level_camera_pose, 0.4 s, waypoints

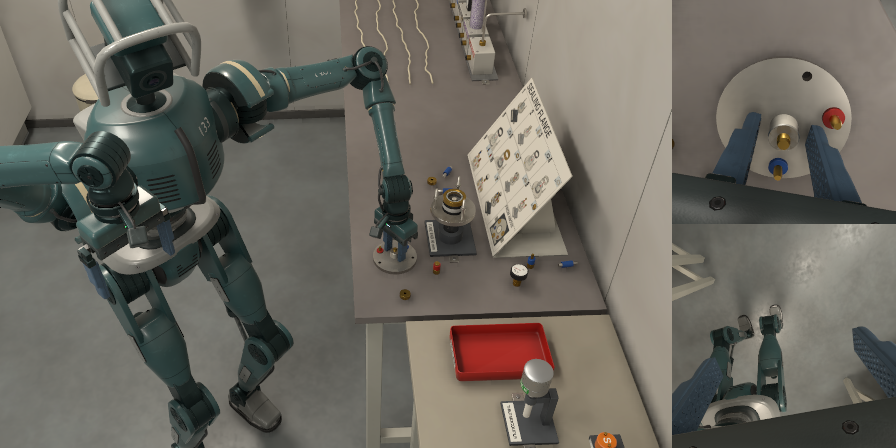R -330 794 749, 0 100 0, -69 0 -73, 110. L 111 1311 1275, 1 100 0, -63 0 78, 39. Base. Camera 1337, -2 69 73, 100 3 0
R418698437500600500431500427110 L528828569501600500437500578039 B500500500

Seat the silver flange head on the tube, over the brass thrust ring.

L528828569500600500437500578000 B501500500
